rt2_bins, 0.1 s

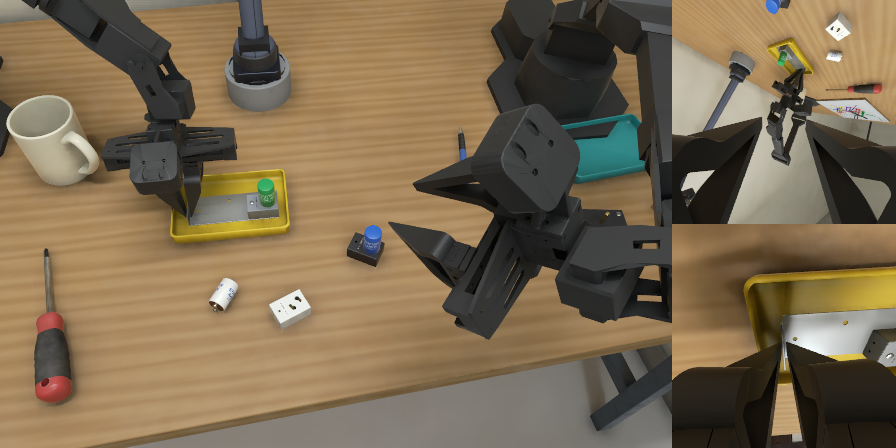R 243 -102 20, 26 2 -96, -1 100 1, 5. L 428 127 231, -66 -62 -43, 74 -62 -25, 40. Camera 687 23 580, -58 9 -81, 12 99 2

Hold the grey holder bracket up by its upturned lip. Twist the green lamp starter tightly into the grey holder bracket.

0 128 127 128 127 128 128 196 128 128 128 128 128 128 104
